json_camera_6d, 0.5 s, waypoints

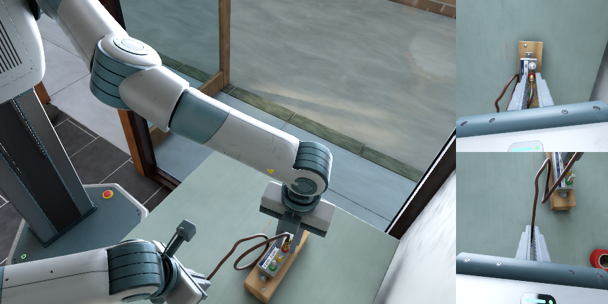R -55 271 711, 31 40 86, 67 56 -49, 6. L 127 200 748, -1 67 74, 90 33 -29, 19. Camera 1567, 1 -67 -74
{"right": {"position": [-0.055, 0.271, 0.711], "rotation": [0.678, -0.729, 0.095, 0.667, 0.557, -0.495], "gripper": 0.006}, "left": {"position": [0.127, 0.200, 0.748], "rotation": [0.436, -0.666, 0.605, 0.900, 0.328, -0.288], "gripper": 0.019}}

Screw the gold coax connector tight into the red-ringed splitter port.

{"right": {"position": [-0.055, 0.271, 0.711], "rotation": [0.679, -0.727, 0.097, 0.666, 0.556, -0.496], "gripper": 0.000}, "left": {"position": [0.126, 0.200, 0.747], "rotation": [-0.152, -0.735, 0.660, 0.988, -0.108, 0.107], "gripper": 0.000}}
